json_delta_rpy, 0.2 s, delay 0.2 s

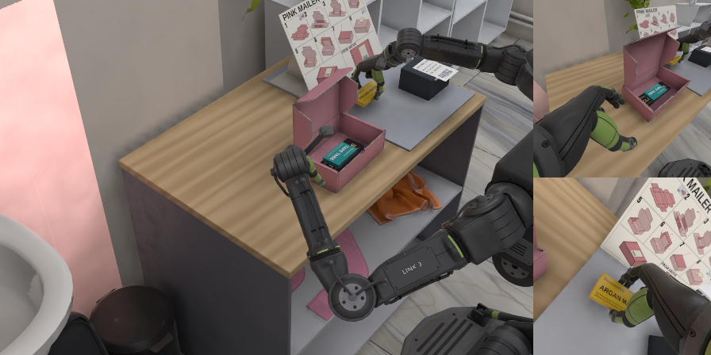R 651 -197 56, 0 0 -100, 100 4 0, 50, tips 15 14 124, 23 78 125, 6 79 125, -10 40 59, -21 40 54. L 476 264 132, -15 -55 -82, -96 26 0, 69, tips 15 -4 124, 24 -89 125, 6 -89 125, -10 -40 66, -22 -39 60. Base. Camera -291 1198 1175, 53 -54 -66, -72 -69 -1

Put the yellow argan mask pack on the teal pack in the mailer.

{"right": {"position": {"x": 0.7, "y": -0.1, "z": 0.0}, "grip": 0.37, "ring": {"ring_x": -1.0, "ring_y": 0.7, "ring_z": -0.4}, "little": {"little_x": -0.3, "little_y": 0.9, "little_z": -1.8}}, "left": {"position": {"x": 0.1, "y": -0.3, "z": 0.0}, "grip": 0.73}}
